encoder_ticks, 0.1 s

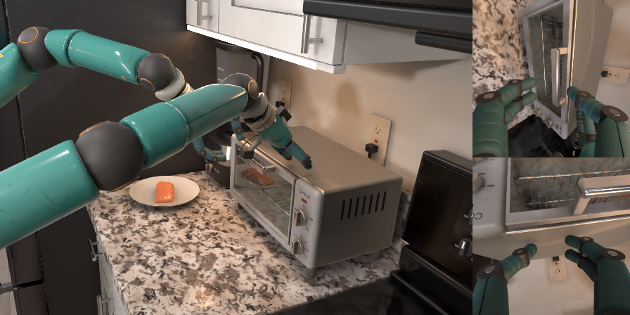R joints 132 37 -101 45 -79 51 128, 794 -78 234, 71 15 -69, -7 99 13, 40, tips 0 -29 146, 12 27 146, -12 27 146. L joints 147 42 -110 77 -86 58 62, 677 27 241, 69 -4 -73, 72 -8 69, 43, tips 0 31 145, 12 -29 146, -12 -29 146. Torso joints 429. Camera 261 -841 587, 42 83 -36, 90 -44 4
3550,2471,899,2561,1153,2633,3508,40,0,-29,146,12,27,146,-12,27,146,3717,2525,801,2923,1070,2711,2752,43,0,31,145,12,-29,146,-12,-29,146,429

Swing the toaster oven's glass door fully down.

3545,2471,897,2564,1149,2626,3512,40,0,-30,145,12,28,146,-12,28,146,3706,2501,789,2898,1045,2703,2804,44,0,31,145,12,-30,146,-12,-30,146,429
